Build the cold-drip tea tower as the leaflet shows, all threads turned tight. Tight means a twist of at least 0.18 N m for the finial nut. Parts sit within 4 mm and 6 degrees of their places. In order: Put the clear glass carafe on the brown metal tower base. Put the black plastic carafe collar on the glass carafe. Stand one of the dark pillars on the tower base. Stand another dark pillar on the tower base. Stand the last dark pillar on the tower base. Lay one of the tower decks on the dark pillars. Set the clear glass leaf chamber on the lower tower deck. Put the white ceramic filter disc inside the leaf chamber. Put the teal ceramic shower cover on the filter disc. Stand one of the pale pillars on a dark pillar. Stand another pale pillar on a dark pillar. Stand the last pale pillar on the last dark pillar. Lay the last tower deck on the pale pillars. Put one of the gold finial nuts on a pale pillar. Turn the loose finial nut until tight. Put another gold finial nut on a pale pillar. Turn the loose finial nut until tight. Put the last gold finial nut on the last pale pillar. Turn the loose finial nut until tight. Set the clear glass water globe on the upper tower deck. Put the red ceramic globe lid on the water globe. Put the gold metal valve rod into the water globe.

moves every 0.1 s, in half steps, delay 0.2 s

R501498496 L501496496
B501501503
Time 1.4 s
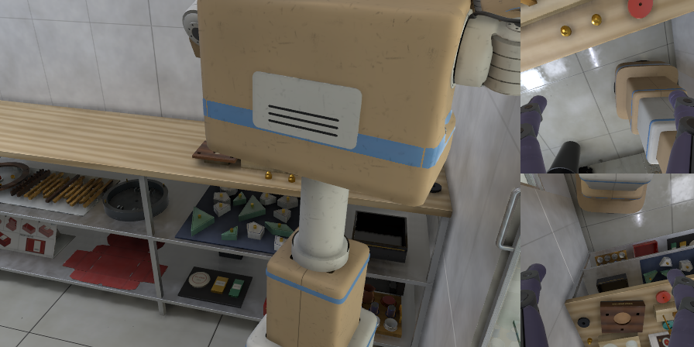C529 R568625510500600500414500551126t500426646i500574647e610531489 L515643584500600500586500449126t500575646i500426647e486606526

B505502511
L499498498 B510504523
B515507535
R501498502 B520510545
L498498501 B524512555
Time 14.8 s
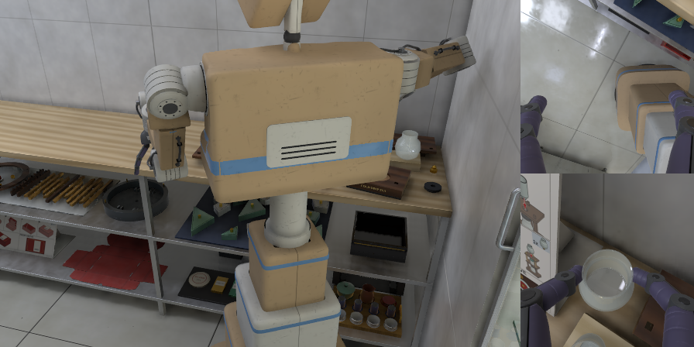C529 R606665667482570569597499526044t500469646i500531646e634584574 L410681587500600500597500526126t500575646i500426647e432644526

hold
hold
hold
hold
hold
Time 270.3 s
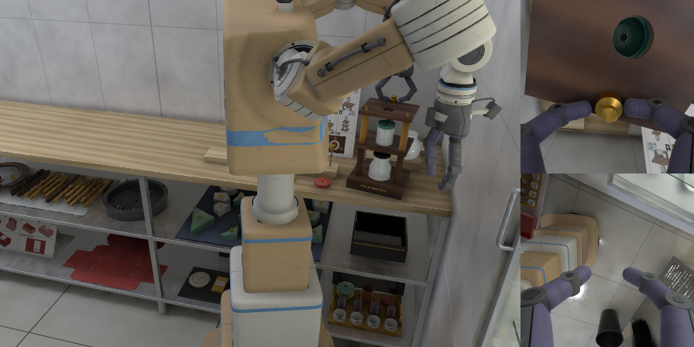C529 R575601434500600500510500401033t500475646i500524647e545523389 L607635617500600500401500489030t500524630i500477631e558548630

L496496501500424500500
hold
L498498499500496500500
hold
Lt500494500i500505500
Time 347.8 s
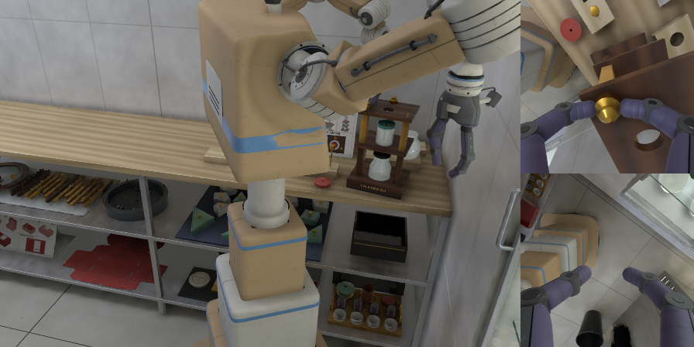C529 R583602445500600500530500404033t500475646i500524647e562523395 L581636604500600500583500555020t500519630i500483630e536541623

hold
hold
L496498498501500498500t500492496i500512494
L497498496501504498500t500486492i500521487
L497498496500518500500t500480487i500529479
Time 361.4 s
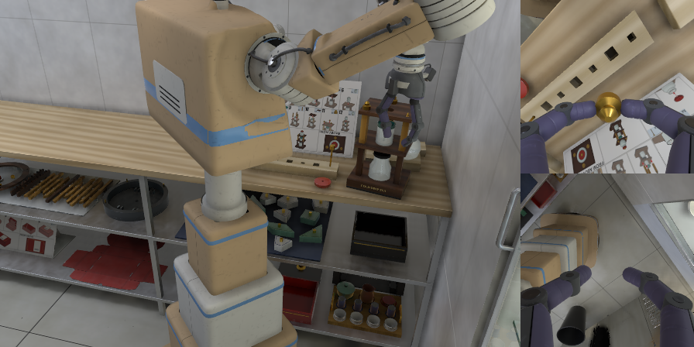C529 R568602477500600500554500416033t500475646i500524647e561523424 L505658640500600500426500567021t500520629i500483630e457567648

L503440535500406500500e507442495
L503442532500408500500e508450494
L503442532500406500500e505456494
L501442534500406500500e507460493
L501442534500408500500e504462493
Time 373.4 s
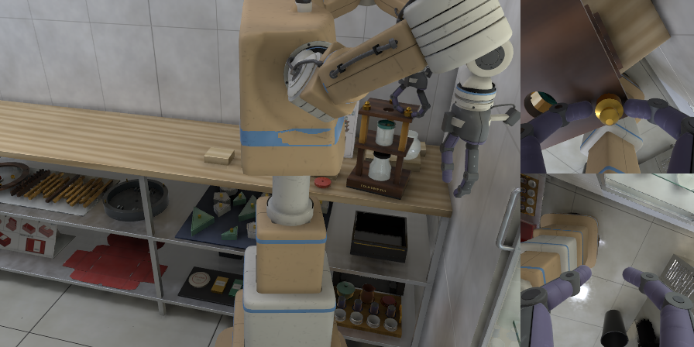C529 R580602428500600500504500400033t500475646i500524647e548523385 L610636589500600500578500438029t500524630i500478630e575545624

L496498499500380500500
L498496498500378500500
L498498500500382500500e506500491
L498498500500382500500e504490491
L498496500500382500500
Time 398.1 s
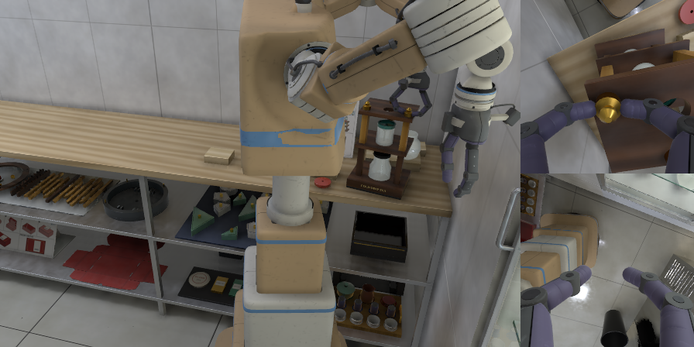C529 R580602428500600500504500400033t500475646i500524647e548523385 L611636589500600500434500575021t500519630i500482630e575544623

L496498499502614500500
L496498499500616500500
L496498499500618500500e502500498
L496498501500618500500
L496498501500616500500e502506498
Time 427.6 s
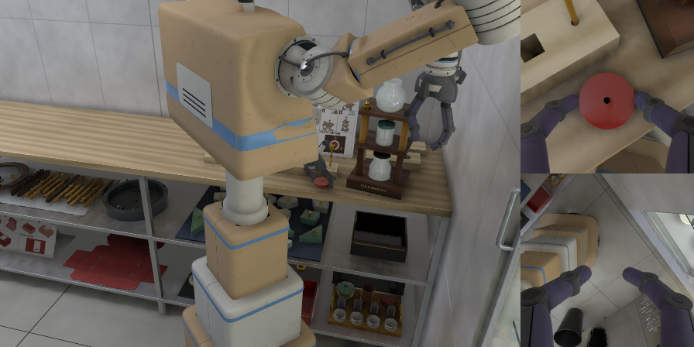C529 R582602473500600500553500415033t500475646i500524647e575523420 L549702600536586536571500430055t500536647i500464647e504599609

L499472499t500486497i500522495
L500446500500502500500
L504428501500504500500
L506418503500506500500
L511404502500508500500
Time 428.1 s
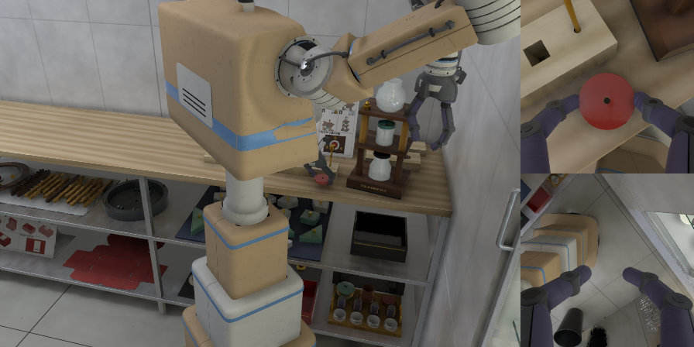C529 R582602473500600500553500415033t500475646i500524647e575523420 L549695600536586535570500429053t500534646i500465646e505594613

L514392502501512501500
L514386502501512501500
L514382502500512500500
L516384504500512500500e512404511
L517384502501512501500e516386504
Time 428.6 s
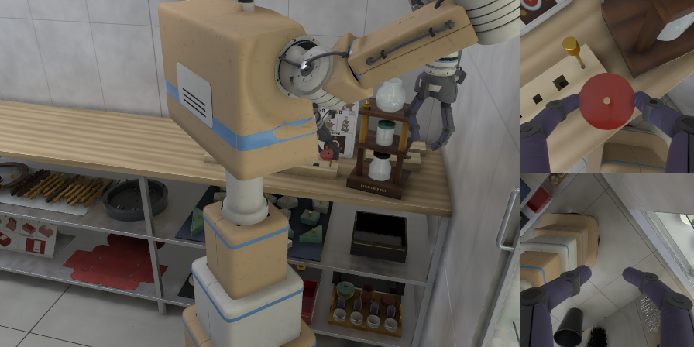C529 R582602473500600500553500415033t500475646i500524647e575523420 L553669600539586531563499422053t500534646i500465646e506577621

L516382501500512503500e503380500
L514384499499514501500e492382500
L513386501500514500500e480394501
L514382502500512500500e472410504
L516382504500512500500e465408500
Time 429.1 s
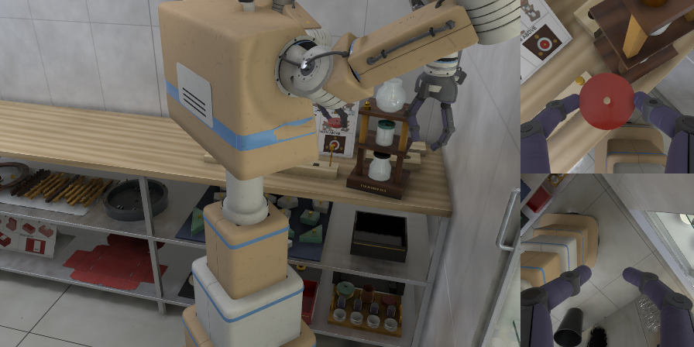C529 R582602473500600500553501415033t500475646i500524647e575523420 L557639600543586526553499415053t500535646i500465646e506547622

L519384503499514501500e463412493
L527388503500514500500
L541392502500514500500
L564416504500516500500
L589436506500516500500
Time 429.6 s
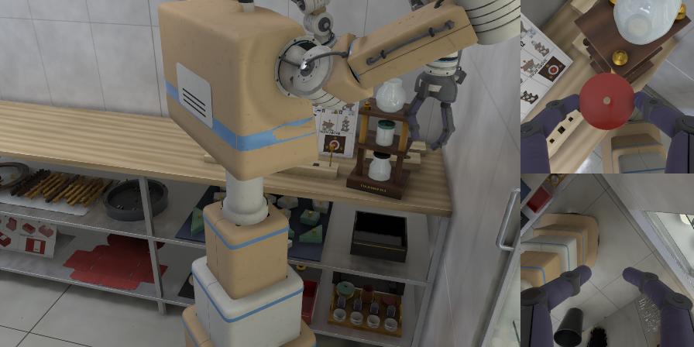C529 R582602473500600500553500415033t500475646i500524647e575523420 L564610601546586521543500410053t500535646i500465646e497528621

L605464507500516500500
L608486506501514499500
L596502504500512497500
L580512505500510497500
L550526505
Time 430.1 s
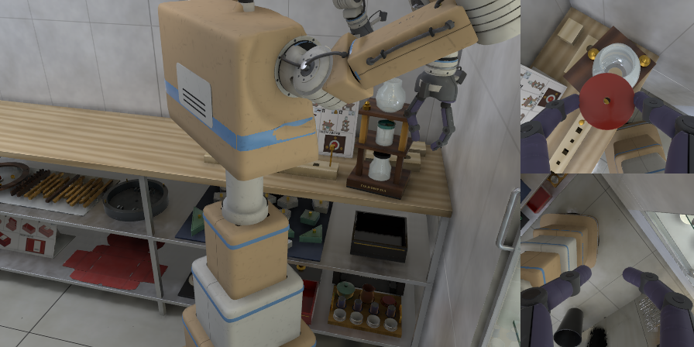C529 R582602473500600500553500415033t500475646i500524647e575523420 L589598602547587515530500405053t500535646i500465646e507529610

L521534503
L504526501
L497508500501500499500
hold
hold
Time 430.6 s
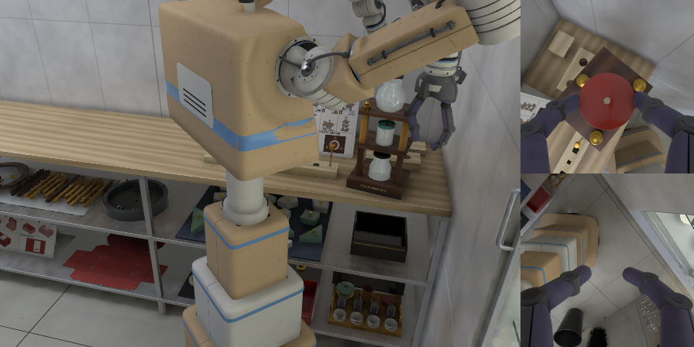C529 R582602473500600500553500415033t500475646i500524647e575523420 L599605602548587513527499404053t500535646i500465646e512535606

hold
hold
L493502502
L492506500
L493508499
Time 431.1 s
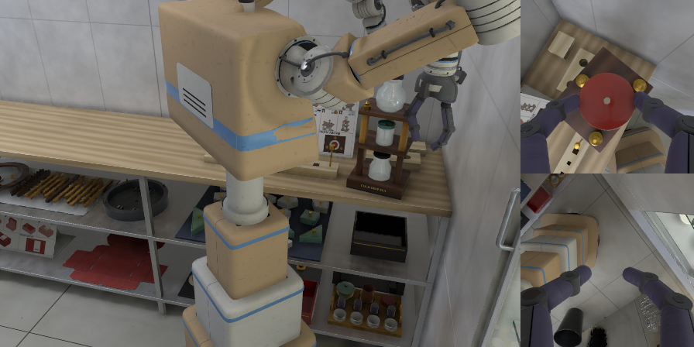C529 R582602473500600500553500415033t500475646i500524647e575523420 L599605602548587513527500404053t500535646i500465646e512535606

L494510500
L496510502
L496508502
L496508502
L494508500
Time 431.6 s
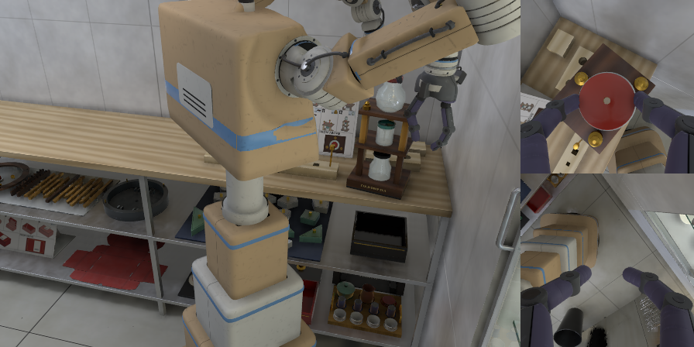C529 R582602473500600500553500415033t500475646i500524647e575523420 L598608602548587513527500404053t500535646i500465646e512536607

L496504499
L496498502
L496496502
hold
L496498499
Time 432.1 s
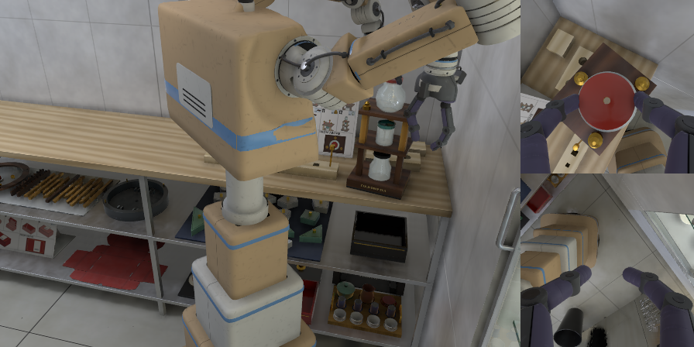C529 R582602473500600500553500415033t500475646i500524647e575523420 L598609602548587513527500404053t500534646i500465646e512537607

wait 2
Li500520495
Lt500493499i500510498
Lt500501500i500500501
Lt500502500i500498500
Lt500504500i500496500
Lt500509500i500491500
Lt500509500i500491500
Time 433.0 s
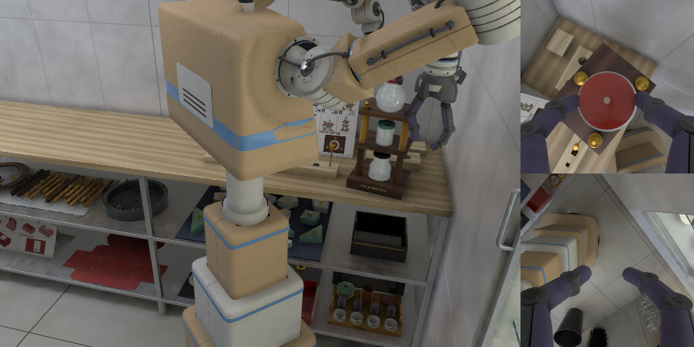C529 R582602473500600500553500415033t500475646i500524647e575523420 L598609602548587513527500404058t500537646i500463647e512537607

Lt500506500i500494500
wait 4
L494496500
L490486499
L483472498
L474460496
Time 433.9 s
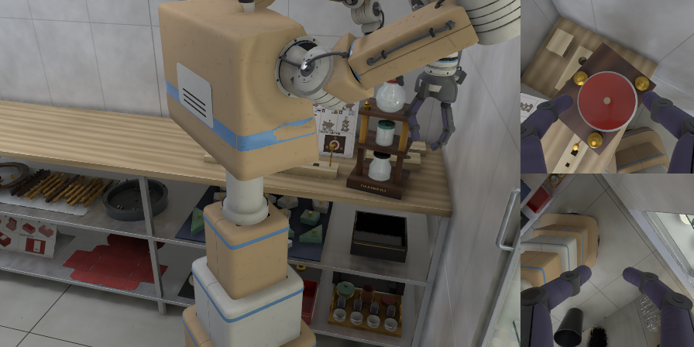C529 R582602473500600500553500415033t500475646i500524647e575523420 L598608602548587513527500404074t500545646i500455647e512536607

L469452493
L470450494
L473456494500500503500
L481472497
hold
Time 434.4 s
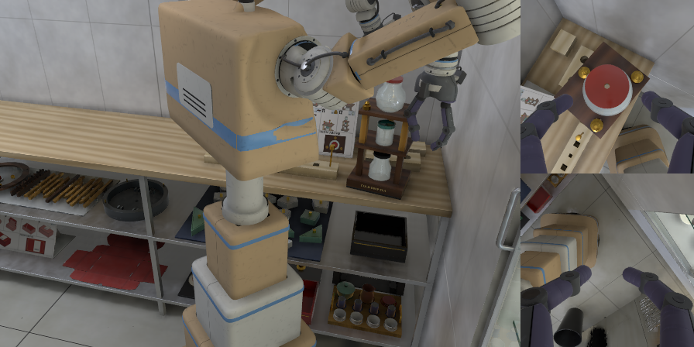C529 R582602473500600500553500415033t500475646i500524647e575523420 L592598601548587513527500404074t500545646i500455647e507529609

hold
hold
L492502500t500498500i500501500
L472520501501498496500t500488500i500512500
L449540502503494494500t500488500
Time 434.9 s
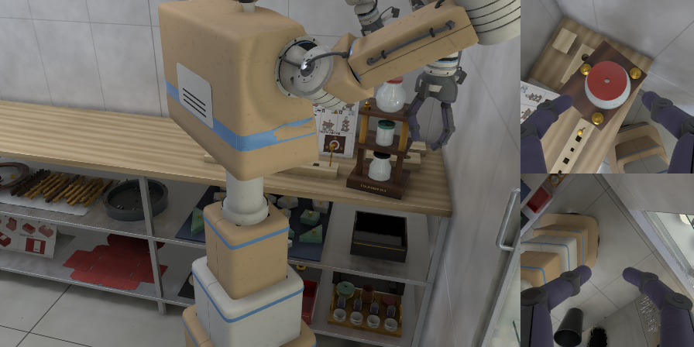C529 R582602473500600500553500415033t500475646i500524647e575523420 L591596600547587513527500404074t500545646i500455647e507528609

L429560506502492491500t500488500i500512500
L418574507502490491500t500489500i500512500
L411580505504490490500t500497500i500505499
L412580504504490490500t500497500i500504500
L415584507504490493500t500497499i500505499
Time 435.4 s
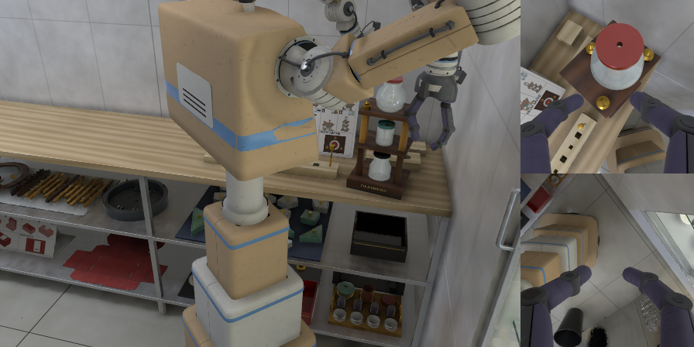C529 R582602473500600500553500415033t500475646i500524647e575523420 L576610601552583519533500406042t500529646i500470647e500534621

L421590509504490493500t500491498i500512497
L433592514504490490500t500498499i500504499
L440596518504490490500t500494499i500509498e513570509
L446600524504490490500t500503502i500496502
L454602523504490490500e492602517
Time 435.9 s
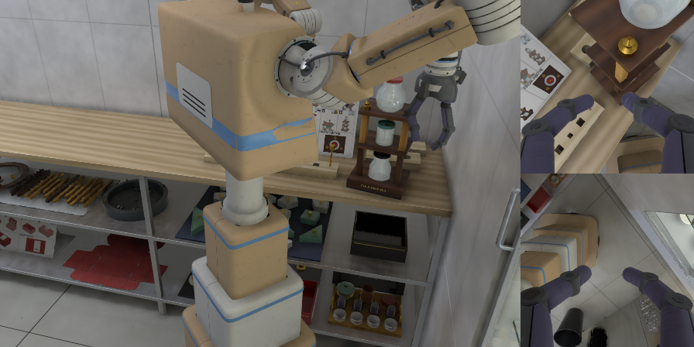C529 R582602473500600501553501415033t500475646i500524647e575523420 L557633604557578526541500409028t500523645i500479645e501548626

L461600524504490490500e473610527
L467592524505492491500t500501500e463594526
L474572522504492493500e466562523
L484546515503494494500e477534514
L493520507e490510508
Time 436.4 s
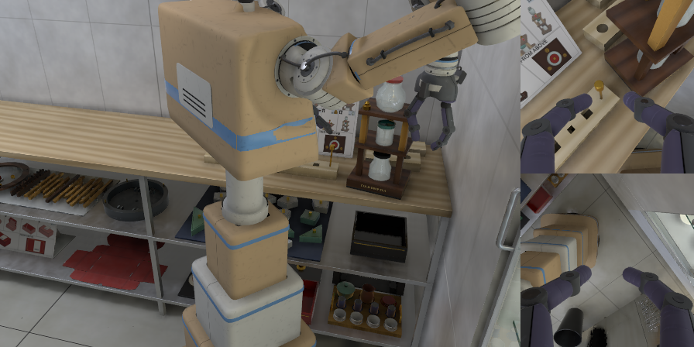C529 R582602473500600500553500415033t500475646i500524647e575524420 L547660611560572534549500413033t500525646i500476647e496573632

L497504500
hold
hold
hold
hold
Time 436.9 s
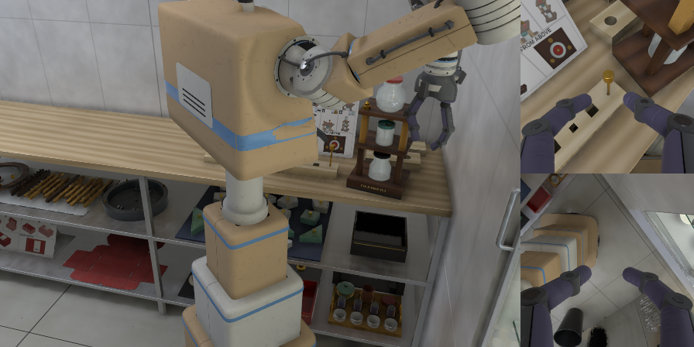C529 R582602473500600500553500415033t500475646i500524647e575523420 L546664612561571536551500414033t500525646i500476647e494574633

L499496499
L500496497
hold
hold
hold
L513516509t500498499i500504499e501504499
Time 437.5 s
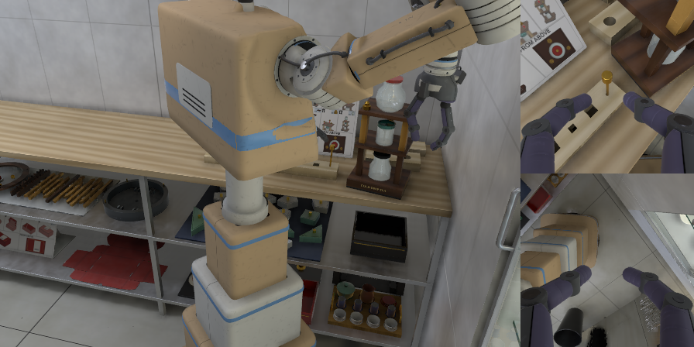C529 R582602473500600500553500415033t500475646i500524647e575523420 L546664612561571536551500414033t500525646i500476647e494574633

L531534520t500493498i500510497e501514496
L539540525t500497500i500504499e501522493
L542540525t500493498i500509497e498530493
L535536521t500502501i500496501e495532493
L526528516t500503501i500495502e494530495
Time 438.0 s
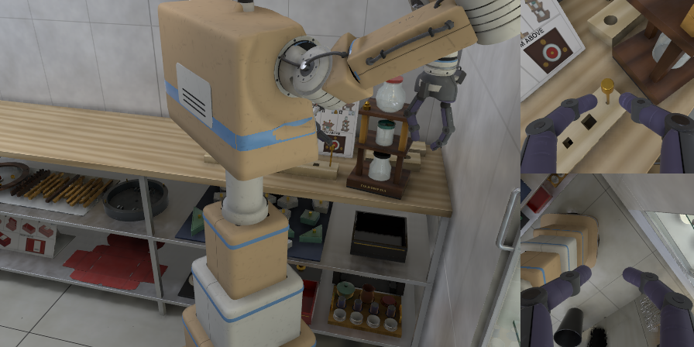C529 R582602473500600500553500415033t500475646i500524647e575523420 L554672616561571536551500414022t500520645i500482645e494579631

L512514508e494518497
Li500497501
L497498500
hold
Lt500495500i500505500
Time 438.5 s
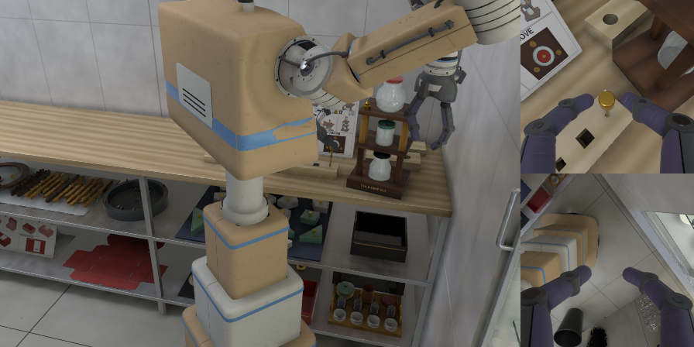C529 R582602473500600500553500415033t500475646i500524647e575523420 L557677619561571536551500414029t500523646i500478646e493583631

hold
Lt500495500
Lt500495500i500505500
Lt500495500i500505500
Lt500495500i500505500
Lt500499499i500502499
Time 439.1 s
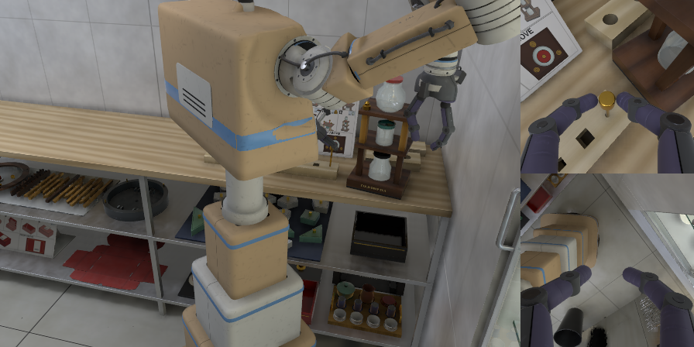C529 R582602473500600500553500415033t500475646i500524647e575523420 L558676619561571536551500414017t500516646i500483647e493583631

Lt500496498i500508497
Lt500492496i500513494
Lt500490496i500514494
L497494500
L497476500e488496510
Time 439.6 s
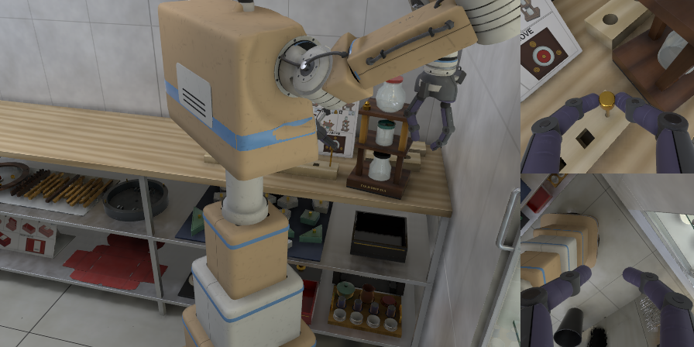C529 R582602473500600500553500415033t500475646i500524647e575523420 L558677619561571536551500414013t500515646i500486646e493583631

L497454500e475494518
L497442500e474486522
L499440501e481482518
L500440500
L501436499500502500500
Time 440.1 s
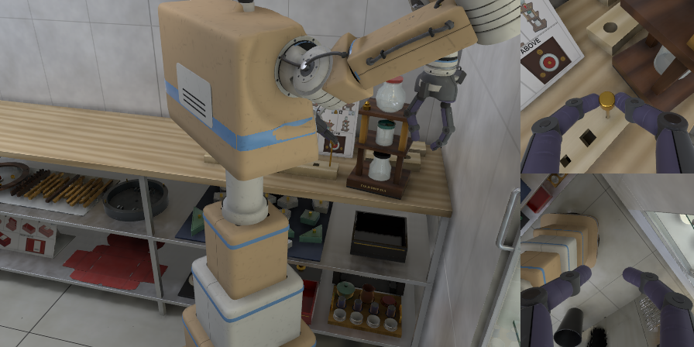C529 R582602473500600500553500415033t500475646i500524647e575524420 L557668618561571535551500414013t500515645i500486646e488580635

L506424497501504499500
L510412495501504499500
L513396495501506499500
L514390494500506500500
L512388492500506500500e521420495
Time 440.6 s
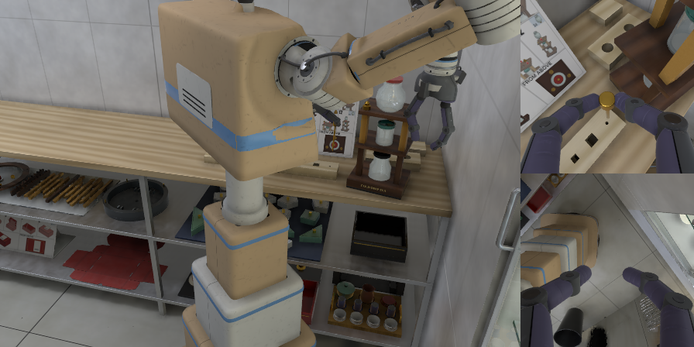C529 R582602473500600500553500415033t500475646i500524647e575524420 L559648618563570534548500412013t500515645i500486646e486572638

L512388492500506500500e518414495
L514384494500506500500e508406491
L514384494500506500500e502400486
L512384492503506500500e492400485
L512386492501508499500e482402481
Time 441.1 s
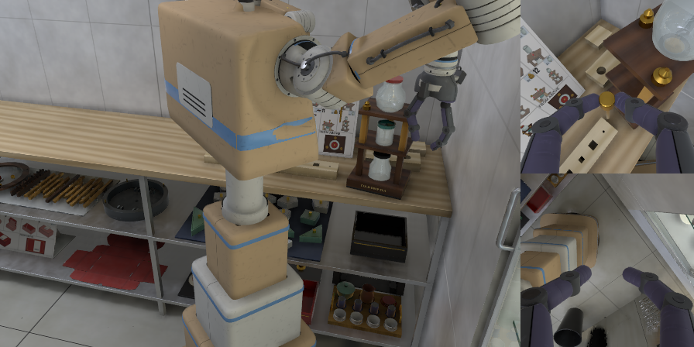C529 R582602473500600500553500415033t500475646i500524647e575523420 L563619616565570530542499409013t500515645i500486646e488550637

L511390494500508500500e475418483
L512384492500506500500
L517390491500506500500e481440480
L528392487499508499500e485438472
L549408479500508497500
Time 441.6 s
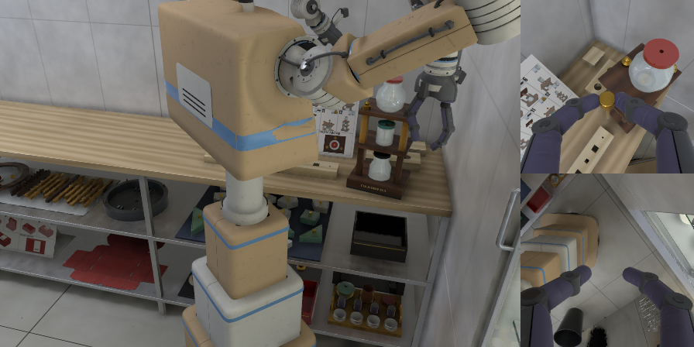C529 R582602473500600500553500415033t500475646i500524647e575523420 L567590614567569526537500407013t500515645i500486646e483529632

L569426471500510497500
L586458462501508499500
L593482460501508499500
L586500462500506497500
L569512471500504497500
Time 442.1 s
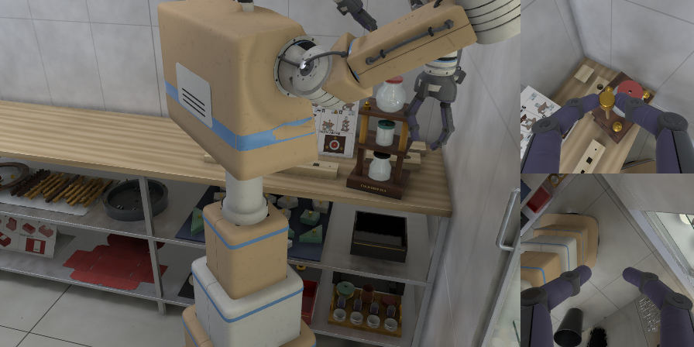C529 R582602473500600500553500415033t500475646i500524647e575523420 L584572607569569521529499404013t500515645i500486646e493521620

L540526483
L515532492500502497500
L501524499
hold
L496500502
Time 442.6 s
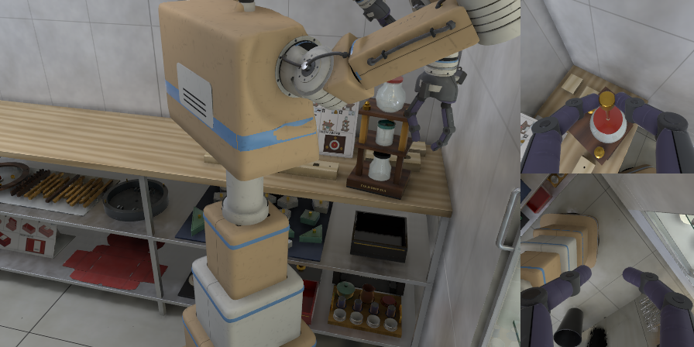C529 R582602473500600500553500415033t500475646i500524647e575523420 L598578602571568519526499404013t500515645i500486646e501526615

hold
hold
hold
L494498503
L493498505
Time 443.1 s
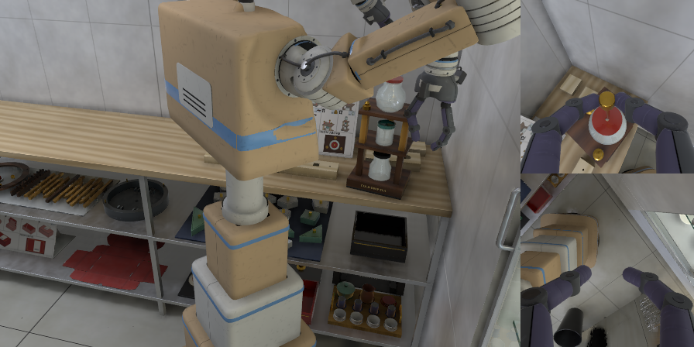C529 R582602473500600500553500415033t500475646i500524647e575523420 L598578602571568518526499404013t500515645i500486646e501526615

hold
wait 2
L497500500
L497504500
L497508500
L496508502
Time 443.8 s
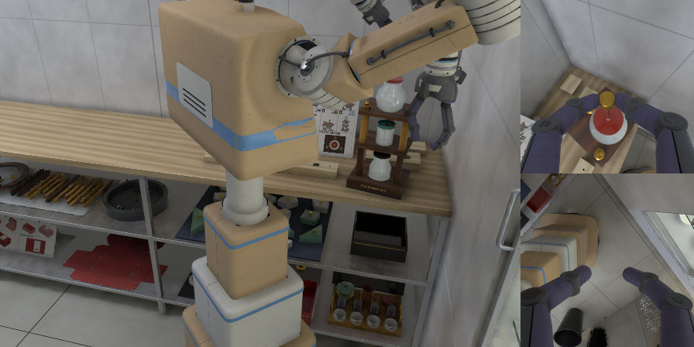C529 R582602473500600500553500415033t500475646i500524647e575523420 L598579602571568518526499404013t500515645i500486646e501526615

L496508502
L496510502
L497510500
L496508499
hold
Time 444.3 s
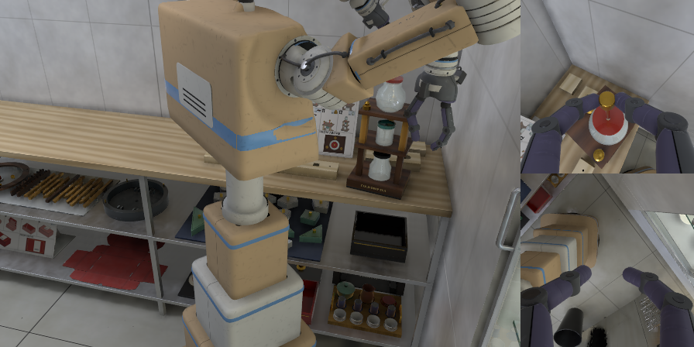C529 R582602473500600500553500415033t500475646i500524647e575523420 L598582602571568518526499404013t500515645i500486646e502528616

hold
L496498502
hold
L496502502
L496520502499500501500
L496538502
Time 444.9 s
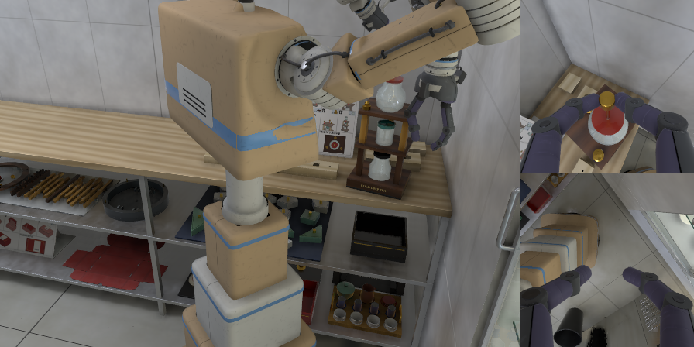C529 R582602473500600500553500415033t500475646i500524647e575523420 L598583602571568518526499404013t500515645i500486646e502528616

L496546502
L496548502
L494548500
L494548500
L494544500
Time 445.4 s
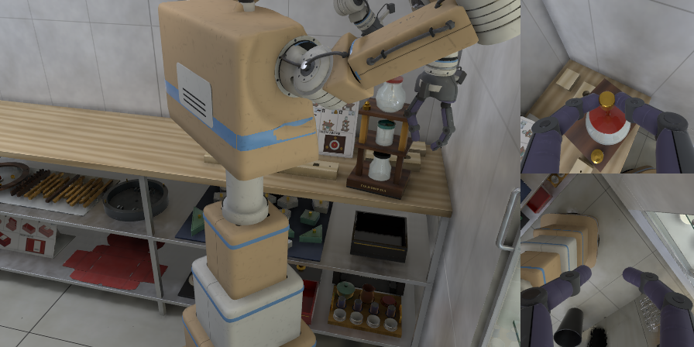C529 R582602473500600500553500415033t500475646i500524647e575523420 L598594602570569518526499404013t500515645i500486646e504535618

L496538502
L496528502
L496518502
L494508500
hold
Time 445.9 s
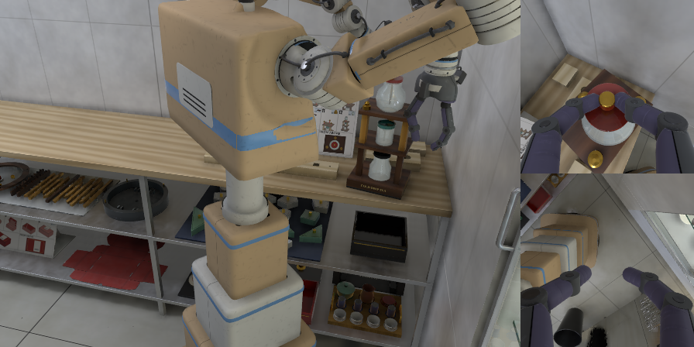C529 R582602473500600500553500415033t500475646i500524647e575523420 L598604602570569518526498404013t500515645i500486646e505540620

hold
Li500512496
Lt500496498i500505498
L497496500t500501500i500499500
Lt500503500i500498500
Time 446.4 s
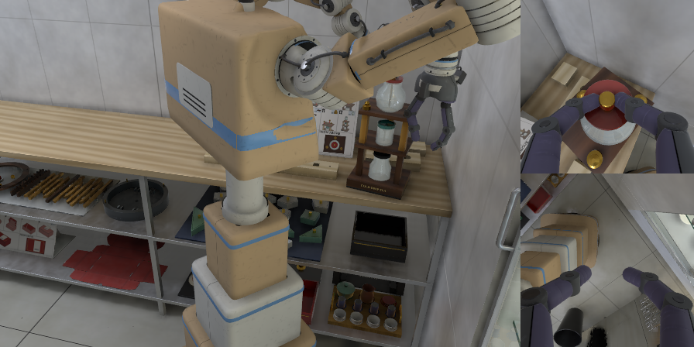C529 R582602473500600500553500415033t500475646i500524647e575523420 L598605602570569518526498404013t500515645i500485646e505540620

Lt500505500i500496500
Lt500514500i500487500
Lt500521500i500479500
hold
Lt500510500
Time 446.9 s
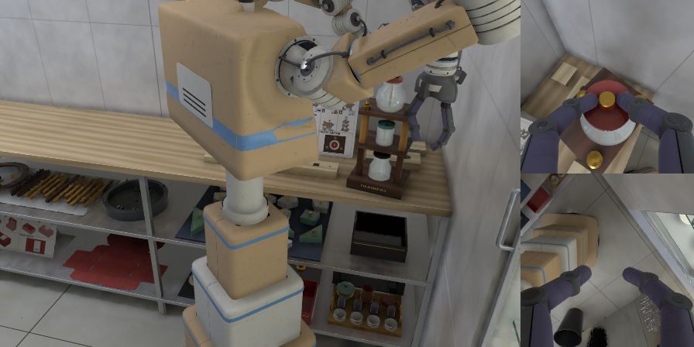C529 R582602473500600500553500415033t500475646i500524647e575523420 L598605602570569518526498404030t500524646i500478646e505540620

hold
hold
hold
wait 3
L484486499
L470472494
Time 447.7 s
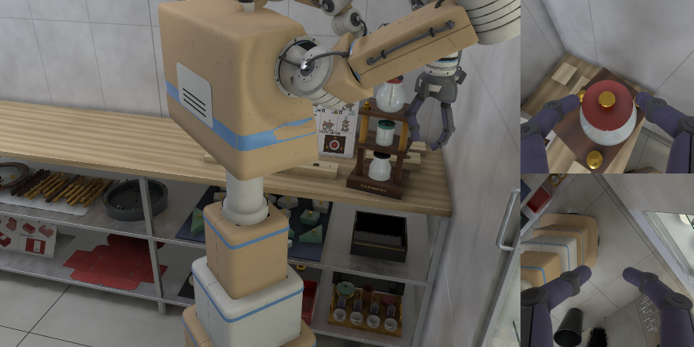C529 R582602473500600500553500415033t500475646i500524647e575523420 L598605602570569518526498404059t500538646i500462646e505540620

L453454489500500500500
L440442486
L428430483
L426428481
L424426482
